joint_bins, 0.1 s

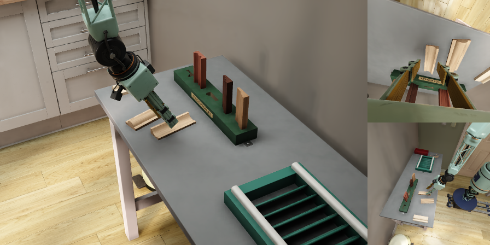R joints -32 51 119 37 -20 -14, 753 363 72, 48 5 -88, -14 99 -1, 62. Torso joints 221. Camera 268 -766 968, 35 72 -60, 89 -45 -2

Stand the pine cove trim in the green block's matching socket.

128 128 128 129 129 126 89 128
